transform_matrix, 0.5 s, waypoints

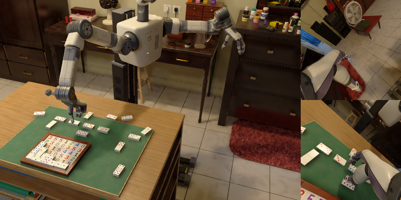R 128 -663 906, 1 -11 -99, -35 93 -11, 43, tips 15 18 125, 23 76 125, 6 76 125, -10 41 66, -21 39 60. L 569 214 1110, 0 0 -100, -100 0 0, 96, tips 15 12 123, 21 -106 124, 4 -106 125, -13 -107 122, -28 -104 102. Base. Camera 1151 -1399 1814, -50 67 -55, 80 60 2
right matrix: -0.936 -0.350 0.014 0.128 -0.350 0.930 -0.109 -0.663 0.025 -0.107 -0.994 0.906; gripper: 0.043; thumb: 0.015 0.018 0.125; index: 0.023 0.076 0.125; middle: 0.006 0.076 0.125; ring: -0.010 0.041 0.066; little: -0.021 0.039 0.060
left matrix: 0.000 -1.000 0.000 0.569 -1.000 0.000 0.001 0.214 -0.001 0.000 -1.000 1.110; gripper: 0.096; thumb: 0.015 0.012 0.123; index: 0.021 -0.106 0.124; middle: 0.004 -0.106 0.125; ring: -0.013 -0.107 0.122; little: -0.028 -0.104 0.102
base: 0.000 0.000 0.000

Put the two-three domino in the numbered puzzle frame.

right matrix: -0.157 -0.987 -0.026 0.105 -0.987 0.157 -0.022 -0.584 0.026 0.022 -0.999 0.897; middle: 0.006 0.076 0.126; ring: -0.010 0.041 0.065
left matrix: 0.000 -1.000 0.000 0.569 -1.000 0.000 0.000 0.214 0.000 0.000 -1.000 1.110
